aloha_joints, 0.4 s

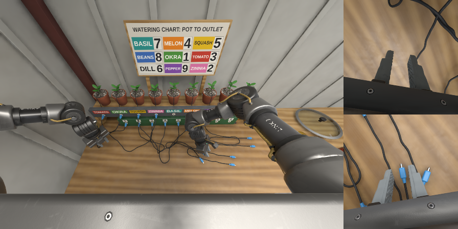R joints 75 7 -128 89 -77 -4 112, 385 -228 59, -21 -44 -87, -90 43 0, 27. L joints 83 57 -117 112 -62 -21 13, 417 408 133, 7 8 -99, 78 -63 0, 27. Torso joints 912. Base. Head 0 52. Camera 126 0 781, 62 0 -79, 0 -100 0
[1.442, 0.991, -2.037, 1.951, -1.077, -0.371, 0.232, 0.24, 1.311, 0.116, -2.239, 1.548, -1.351, -0.069, 1.953, 0.24, 0.912, 0.000, 0.000, 0.000, -0.001, 0.906]

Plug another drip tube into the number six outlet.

[1.441, 0.991, -2.037, 1.951, -1.078, -0.371, 0.232, 0.24, 1.310, 0.104, -2.266, 1.533, -1.322, -0.062, 1.948, 0.24, 0.912, 0.000, 0.000, 0.000, -0.001, 0.906]
